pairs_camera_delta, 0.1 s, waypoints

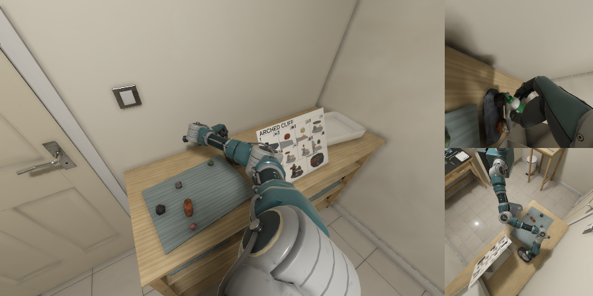R 10 -40 887, 59 54 60, 17 -81 56, 25, tips 16 25 124, 24 65 126, 6 65 124, -10 43 56, -22 42 51. Base. Head -57 41. Camera 672, 0 -75 -66

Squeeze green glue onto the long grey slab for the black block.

position x=+62 y=-17 z=+17 rotation rx=-5.3 ry=+15.8 rz=-17.6 grip=-15 thumb thumb_x=+2 thumb_y=+17 thumb_z=-4 index index_x=-1 index_y=-9 index_z=-2 middle middle_x=+0 middle_y=-7 middle_z=-3 ring ring_x=+0 ring_y=-1 ring_z=+0 little little_x=+1 little_y=+0 little_z=+0 | base forward=+0 left=+0 turn_left=+0.0 | head pan=+0.1 tilt=+0.0
